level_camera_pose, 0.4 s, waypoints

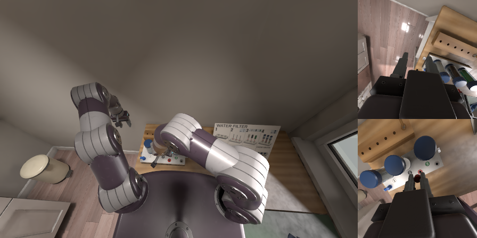R -69 747 299, 10 95 30, 94 1 -34, 18. L -364 714 473, 0 100 0, 100 0 10, 48. Base. Camera 938, 0 81 59, 100 0 0
R483687325510595530594501466018 L409678368500600500600500510048 B500500500

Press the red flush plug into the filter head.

R483708322509595529595500468000 L409679369500600500600500510048
